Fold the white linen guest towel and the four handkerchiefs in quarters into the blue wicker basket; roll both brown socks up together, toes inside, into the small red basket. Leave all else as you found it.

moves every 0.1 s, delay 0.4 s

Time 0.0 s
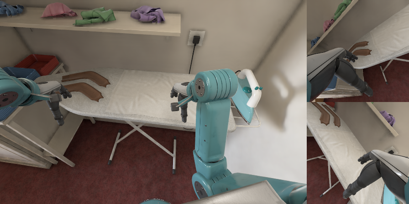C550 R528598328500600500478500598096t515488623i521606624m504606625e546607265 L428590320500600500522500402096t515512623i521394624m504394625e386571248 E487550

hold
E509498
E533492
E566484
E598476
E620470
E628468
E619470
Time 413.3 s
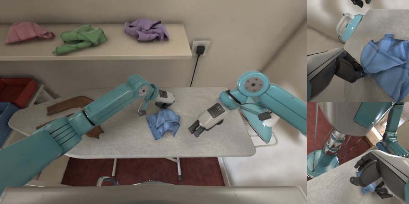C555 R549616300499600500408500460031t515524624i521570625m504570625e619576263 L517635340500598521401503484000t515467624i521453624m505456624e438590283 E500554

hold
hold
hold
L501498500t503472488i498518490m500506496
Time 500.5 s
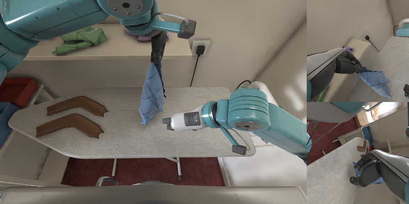C555 R526603301501590544400504493031t515524624i521570626m504570625e612583264 L506558326500600500474500403000t518449624i521435625m504446625e429532305 E500554

hold
hold
hold
hold
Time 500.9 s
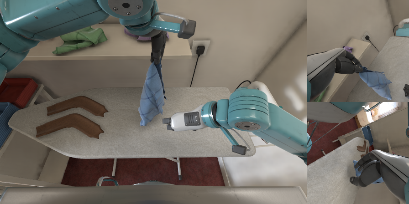C555 R526603301501590544400504493031t515524624i521570626m504570625e612583264 L506558326500600500474500403000t518449624i521435625m504446625e429532305 E500554

hold
hold
hold
hold
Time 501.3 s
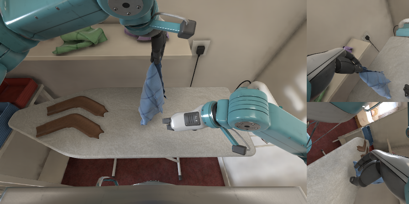C555 R526603301501590544400504493031t515524624i521570626m504570625e612583264 L506558326500600500474500403000t518449624i521435625m504446625e429532305 E500554

hold
hold
hold
hold
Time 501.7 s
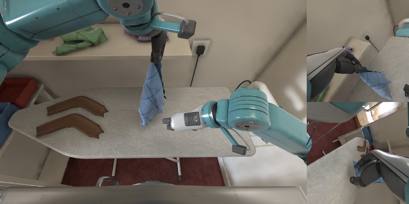C555 R526603301501590544400504493031t515524624i521570626m504570625e612583264 L506558326500600500474500403000t518449624i521435625m504446625e430532305 E500554

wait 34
R497502501t500502500i500497499m500498500
R494504501501501501500t500503500i500495499m500499500
R491506503502503502500t501510498i500491498m500497499
R489508504503504503500t500501500i500499500m500499500
R486509506503505503500t501508498i500496499m500496499
R485510508504505503500t499497501i500503501m500499501
R485509510504505503500
R486508511503505503500
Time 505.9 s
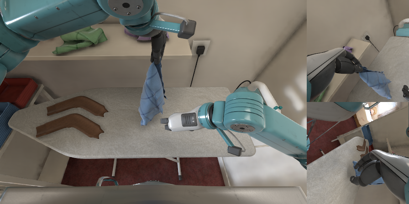C555 R523605301500589545400503496025t515527624i521565625m504569625e610586263 L506558326500600500474500403000t518449624i521435625m504446625e430532305 E500554

R487507511502505502500
R489505510502504502500t500499500
R492503508502502502500
R495503506501501501500
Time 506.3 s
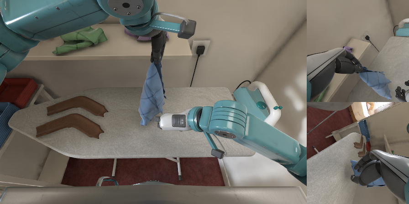C555 R518608305500587549400499502020t516530623i521564625m504566625e605591262 L506558326500600500474500403000t518449624i521435625m504446625e430532305 E500554

R498501503501501501500
hold
R500500500
hold
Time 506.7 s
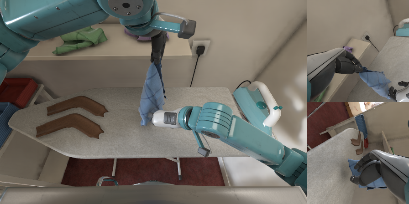C555 R513611310500586552401495509024t515527624i521566625m504567626e600594262 L506558326500600500474500403000t518449623i521435625m504446625e430532305 E500554

hold
R500500502
R501500504
R501500507
R501500509
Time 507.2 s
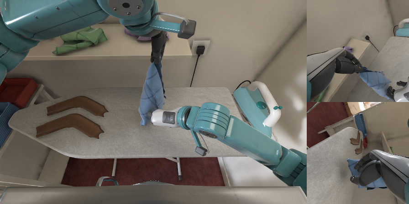C555 R512611310500585552401494510024t515527624i521566625m504567626e599595262 L506558326500600500474500403000t518449623i521435625m504446625e430532305 E500554

R501500511
R502500512
R502500511
R502500510
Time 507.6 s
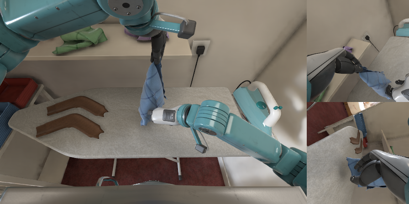C555 R512611313500585552401494510024t515527624i521566625m504567626e599594263 L506558326500600500474500403000t518449623i521435625m504446625e430532305 E500554

R501500507500500499500
R500500505
hold
hold
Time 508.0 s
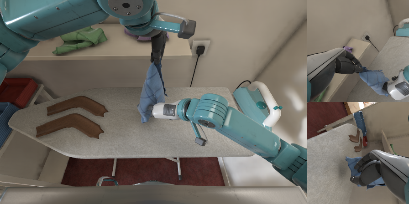C555 R513611317500585552401494510024t515527624i521566625m504567626e599593265 L506558326500600500474500403000t518449623i521435625m504446625e430532305 E500554

hold
hold
hold
hold
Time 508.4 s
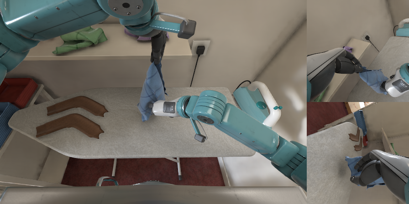C555 R513611319501585552401495510024t515527624i521566625m504567626e599593266 L506558326500600500474500403000t518449623i521435625m504446625e430532305 E500554

hold
hold
Rt500504500i500495500m500495500
Rm500494500
Rt500504500i500495500m500494500
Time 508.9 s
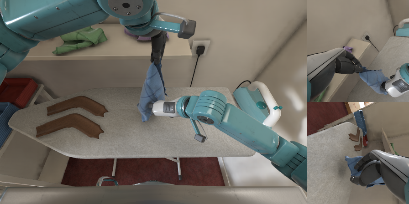C555 R513611319501585552401495510024t515527624i521566625m504567626e599593266 L506558326500600500474500403000t518449623i521435625m504446625e430532305 E500554

Rt500504500i500494500m500494499
Ri500495500m500494499
Rt500504500i500494500m500494500
Rt500504500i500494500m500495500
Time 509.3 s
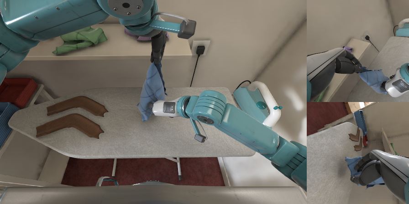C555 R513611319501585552401495510018t515530624i521563626m504563626e599593266 L506558326500600500474500403000t518449623i521435625m504446625e430532305 E500554

Rt500504500i500494500m500495500
Rt500504500i500494499m500495500
Rt500504500i500493498m500495500
Rt500504500m500495500
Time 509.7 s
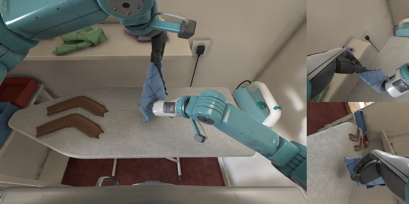C555 R513611319501585552401495510008t515533624i521557626m504556625e599593266 L506558326500600500474500403000t518449623i521435625m504446625e430532305 E500554

Rt500505500
Rt500506500
Rt500507500
Rt500508499
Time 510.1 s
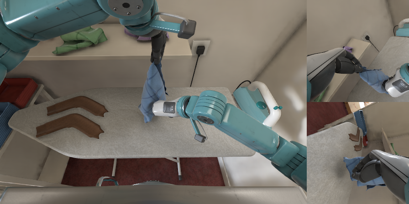C555 R513611319501585552401495510000t515538624i521550625m504550626e599593266 L506558326500600500474500403000t518449623i521435625m504446625e430532305 E500554

Ri500498500m500497499
Rt502518493i499490496m501493497
Rt503528486i498482491m501490494
Rt504532483i497478489m501490494
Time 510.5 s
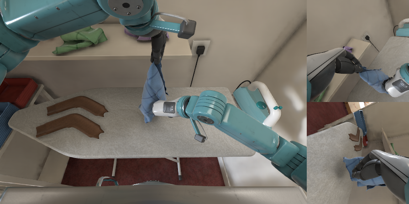C555 R513611319501585552401495510000t515539626i521550625m504548626e599593266 L506558326500600500474500403000t518449623i521435625m504446625e430532305 E500554

Rt504530484
hold
hold
hold
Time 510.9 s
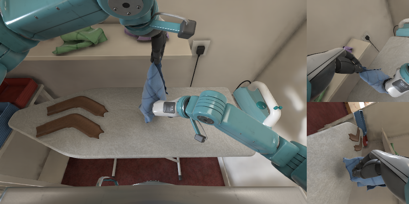C555 R513611319501585552401495510000t515544625i522551626m505546625e599593266 L506558326500600500474500403000t518449623i521435625m504446625e430532305 E500554

hold
hold
hold
hold
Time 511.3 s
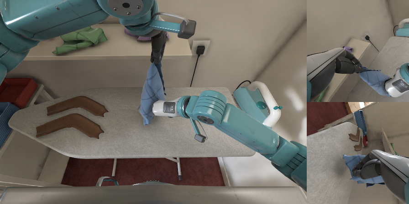C555 R513611319501585552401495510000t516545624i522551626m506545625e599593266 L506558326500600500474500403000t518449623i521435625m504446625e430532305 E500554

hold
hold
hold
hold
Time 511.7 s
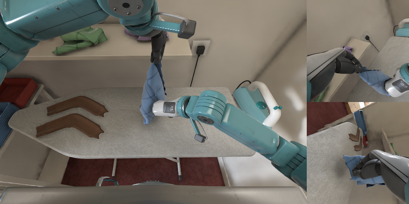C555 R513611319501585552401495510000t516545624i522551626m506545625e599593266 L506558326500600500474500403000t518449623i521435625m504446625e430532305 E500554

hold
hold
hold
R501500500t503529485
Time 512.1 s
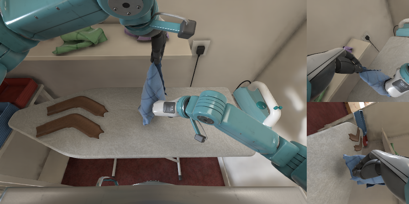C555 R513611319501585552401495510000t516545624i522551626m506545625e599593266 L506558326500600500474500403000t518449623i521435625m504446625e430532305 E500554

R501500500500499500500t502518491i498489495m499499498
R501501500500498499500t500495499i500507501m499513501
R501501500499498498500t500481500i500517500m499522501
R501500500499497498500t500481501i501518499m499526503
R501499500500496498500t499482501i500514499m499515500
R502500500500497498500m499507499
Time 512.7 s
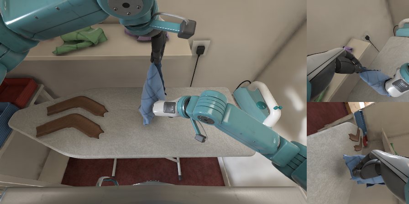C555 R513611319500585552401495509000t515545624i522551626m506545625e599592266 L506558326500600500474500403000t518449623i521435625m504446625e430532305 E500554

R502501500499497499500m500501499
R501500500500498499500t500498500
R500500500500499499500
R500500500
